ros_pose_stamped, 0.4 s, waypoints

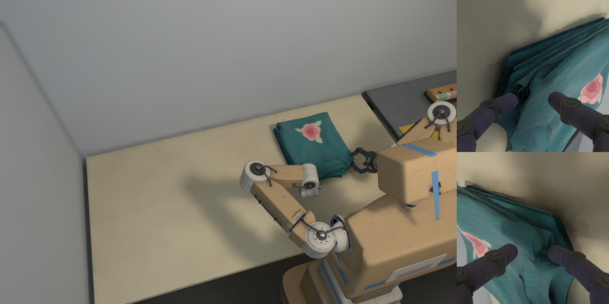R 424 -122 78, 69 20 -70, -72 5 -69, 30, tips 0 -23 146, 0 23 146. L 418 124 80, 65 -30 -69, 72 -2 69, 30, tips 0 24 146, 0 -23 147. Base. Camera -339 654 1409, 58 -15 -80, -28 -96 -3
right_pose: {position: {x: 0.4244, y: -0.1220, z: 0.0785}, orientation: {x: -0.660, y: 0.643, z: -0.194, w: 0.337}}
right_gripper: {position: 0.0299}
right_thumb: {thumb_x: 0.0000, thumb_y: -0.0234, thumb_z: 0.1460}
right_index: {index_x: 0.0000, index_y: 0.0230, index_z: 0.1464}
left_pose: {position: {x: 0.4182, y: 0.1239, z: 0.0805}, orientation: {x: 0.697, y: 0.601, z: 0.162, w: 0.356}}
left_gripper: {position: 0.0302}
left_thumb: {thumb_x: 0.0000, thumb_y: 0.0237, thumb_z: 0.1461}
left_index: {index_x: 0.0000, index_y: -0.0231, index_z: 0.1466}
base: {forward: 0.0000, left: 0.0000, turn_left: 0.000}

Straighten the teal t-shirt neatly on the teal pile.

right_pose: {position: {x: 0.4109, y: -0.1258, z: 0.0919}, orientation: {x: -0.680, y: 0.639, z: -0.184, w: 0.309}}
right_gripper: {position: 0.0366}
right_thumb: {thumb_x: 0.0000, thumb_y: -0.0269, thumb_z: 0.1460}
right_index: {index_x: 0.0000, index_y: 0.0264, index_z: 0.1464}
left_pose: {position: {x: 0.4045, y: 0.1301, z: 0.0940}, orientation: {x: 0.719, y: 0.593, z: 0.154, w: 0.328}}
left_gripper: {position: 0.0371}
left_thumb: {thumb_x: 0.0000, thumb_y: 0.0272, thumb_z: 0.1460}
left_index: {index_x: 0.0000, index_y: -0.0267, index_z: 0.1466}
